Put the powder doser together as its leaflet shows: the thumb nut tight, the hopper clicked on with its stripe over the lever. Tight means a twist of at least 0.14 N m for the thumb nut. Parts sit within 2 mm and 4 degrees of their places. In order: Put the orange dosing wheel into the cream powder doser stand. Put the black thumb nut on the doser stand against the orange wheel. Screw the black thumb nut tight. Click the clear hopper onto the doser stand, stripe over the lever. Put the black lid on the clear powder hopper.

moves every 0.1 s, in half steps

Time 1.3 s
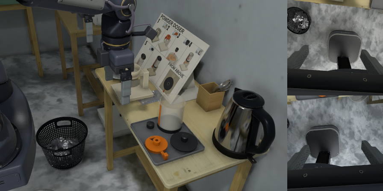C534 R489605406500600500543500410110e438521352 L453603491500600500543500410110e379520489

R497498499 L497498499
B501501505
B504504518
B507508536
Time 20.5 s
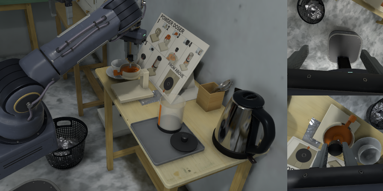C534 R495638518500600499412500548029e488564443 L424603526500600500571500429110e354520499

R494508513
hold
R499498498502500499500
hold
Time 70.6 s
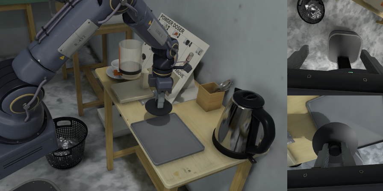C534 R522652462500600500519500402024e484541417 L424603526500600500571500429110e354520499

R445410567500502500500e460468508
R448414568e465474510
R448414572e468480516
R448418574
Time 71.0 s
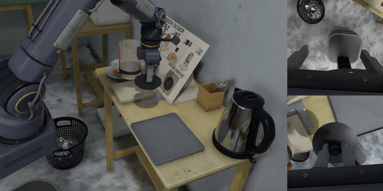C534 R511634476500600500518500402024e476534419 L424603526500600500571500429110e354520499

R448420580500502500500
R451424582
R455430587
R460442585498500501500
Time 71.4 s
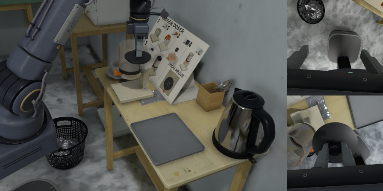C534 R502620491500600500517499401024e470533427 L424603526500600500571500429110e354520499

R471456572
R482476551
R492488526502500499500
hold
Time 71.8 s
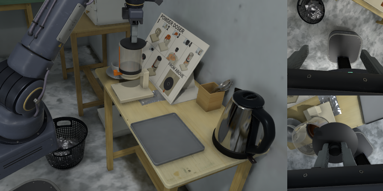C534 R497612505500600498517499401024e468536435 L424603526500600500571500429110e354520499

hold
hold
hold
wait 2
R501500496
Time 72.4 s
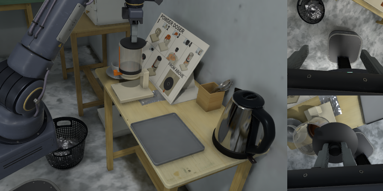C534 R497612506500600499517499401024e468536435 L424603526500600500571500429110e354520499

hold
hold
hold
R493500522
